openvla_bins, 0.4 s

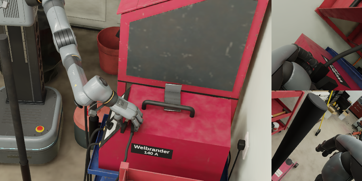R -546 -131 1649, -6 73 69, 1 69 -73, 96, tips 17 -13 122, 29 106 124, 6 107 125, -18 107 121. L -27 138 1772, 11 63 77, -96 -14 25, 37, tips 16 -19 124, 26 -74 125, 6 -70 125, -14 -67 121. Camera 2215, 6 -73 -68

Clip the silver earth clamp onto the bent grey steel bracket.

128 128 128 128 128 128 255 128 128 128 128 128 128 128 128 128 128 128 128 125 115 119 127 129 127 59 128 128 128 128 128 128 128 128 128 128 128 128
